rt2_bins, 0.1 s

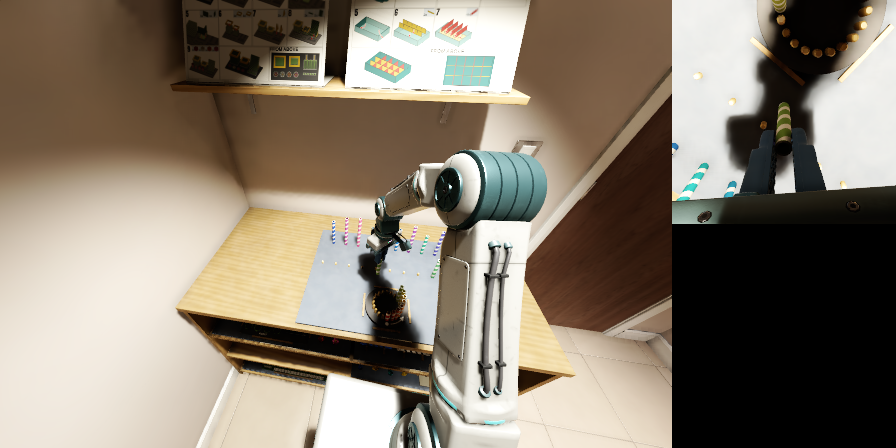R 536 116 938, 1 0 -100, -74 68 -1, 13. Base. Camera 6 167 1550, 73 15 -66, 20 -98 0

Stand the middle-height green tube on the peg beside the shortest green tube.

0 118 115 128 128 128 128 233 128 128 128
